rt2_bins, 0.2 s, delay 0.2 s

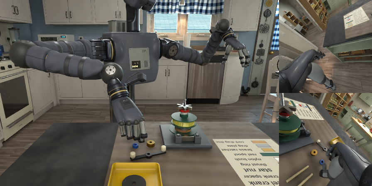R 530 -258 38, 0 7 -100, 100 -1 0, 17, tips 17 24 107, 17 69 108, 6 43 74, -10 40 66, -22 39 60. L 378 425 212, 0 0 -100, -100 0 0, 96, tips 15 12 123, 21 -106 124, 4 -106 125, -13 -107 122, -28 -104 102. Base. Camera 989 -514 344, -83 49 -28, 51 86 0

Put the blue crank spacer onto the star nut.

0 128 128 128 128 128 128 210 128 128 128 128 128 128 128 128 128 128 128 128 128 128 128 128 128 128 128 128 128 0 128 128 128 128 128 128 128 128 128 128 128 128 128 128 128 128 128 128
